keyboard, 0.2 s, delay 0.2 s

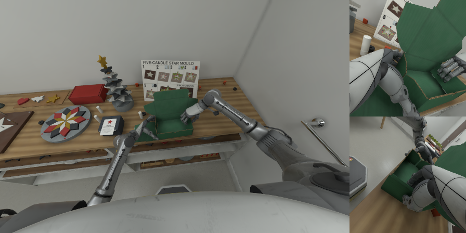R 102 646 430, -3 100 0, -98 -3 -20, 17, tips 18 43 130, 24 74 133, 6 77 133, -11 84 131. L -107 656 397, 90 43 12, 12 3 -99, 104, tips 7 26 125, 25 -130 122, 7 -129 124, -11 -127 122. Base. Head -4 53. Camera 693, 0 80 60, 100 0 0

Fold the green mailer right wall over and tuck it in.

R> r2 s1 x15 L> thumb 0 -3 1 index 0 2 0
